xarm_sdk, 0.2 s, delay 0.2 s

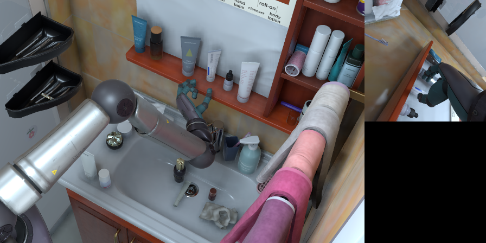R 738 178 442, 90 43 9, -44 90 0, 39, tips 15 20 124, 24 74 126, 6 74 125, -10 40 66, -21 39 59. Camera 113 -543 1542, 37 47 -80, 82 -57 4
arm.set_servo_cartesian([737.8, 178.2, 442.1, 0.3, 85.1, 26.1])
arm.set_gripper_position(349)
arm.move_thumb(14.5, 19.6, 124.4)
arm.move_index(23.5, 74.2, 125.6)
arm.move_middle(6.0, 74.0, 125.0)
arm.move_ring(-9.7, 40.4, 66.2)
arm.move_little(-21.4, 39.2, 59.5)

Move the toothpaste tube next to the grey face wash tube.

arm.set_servo_cartesian([786.8, 200.7, 446.7, 0.5, 85.0, 26.2])
arm.set_gripper_position(351)
arm.move_thumb(14.3, 20.0, 124.4)
arm.move_index(23.5, 73.8, 125.5)
arm.move_ring(-9.8, 40.2, 65.7)
arm.move_little(-21.2, 39.3, 59.7)
